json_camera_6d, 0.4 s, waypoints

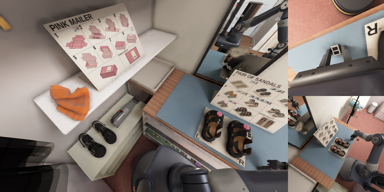R 681 425 537, 0 59 80, -76 -52 39, 35. Base. Camera 708, 0 -59 -80
{"arm": {"position": [0.681, 0.425, 0.537], "rotation": [-0.644, 0.616, -0.453, -0.765, -0.516, 0.386], "gripper": 0.035}, "base": [0.000, 0.000, 0.000]}

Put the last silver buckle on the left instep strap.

{"arm": {"position": [0.681, 0.425, 0.536], "rotation": [-0.644, 0.620, -0.448, -0.765, -0.520, 0.381], "gripper": 0.000}, "base": [0.000, 0.000, 0.000]}
